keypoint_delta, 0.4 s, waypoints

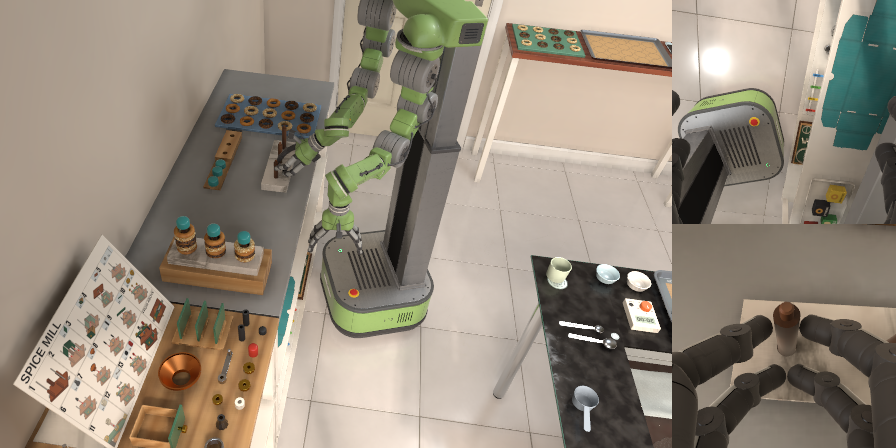R -102 1239 1542, -70 71 0, 1 0 100, 16, tips 19 -14 147, 18 18 146, -18 10 146, -18 -7 146. L 84 1241 1187, 0 100 0, -100 0 0, 126, tips 18 74 147, 18 -74 147, -18 -74 147, -18 74 147. Base. Camera 1311, 5 70 72, 100 -7 0

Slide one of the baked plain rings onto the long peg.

R504492500500501457500501542t500477500i500523501m500526501r500471501 L500500500500500500500500500 B500500500
